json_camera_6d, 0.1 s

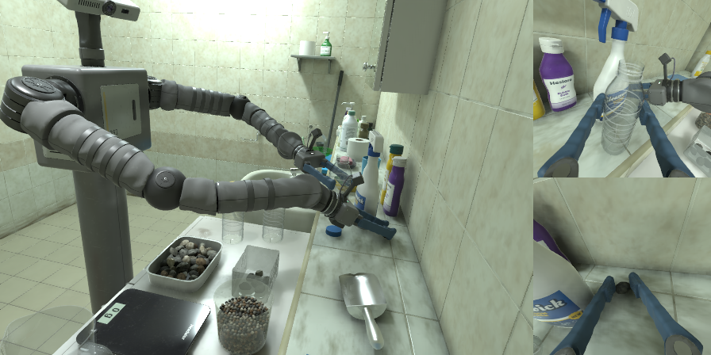R 318 138 885, 88 41 23, 10 33 -94, 27. L 220 12 1003, 56 50 -66, -81 14 -57, 61. Camera 430, 6 -95 -32
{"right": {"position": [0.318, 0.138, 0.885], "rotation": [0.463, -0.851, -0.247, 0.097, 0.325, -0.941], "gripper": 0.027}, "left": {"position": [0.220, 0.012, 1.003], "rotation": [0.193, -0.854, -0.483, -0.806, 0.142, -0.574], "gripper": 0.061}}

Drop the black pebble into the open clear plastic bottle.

{"right": {"position": [0.292, 0.134, 0.879], "rotation": [0.519, -0.822, -0.237, 0.096, 0.331, -0.939], "gripper": 0.026}, "left": {"position": [0.220, 0.012, 1.003], "rotation": [0.193, -0.854, -0.483, -0.806, 0.142, -0.575], "gripper": 0.057}}
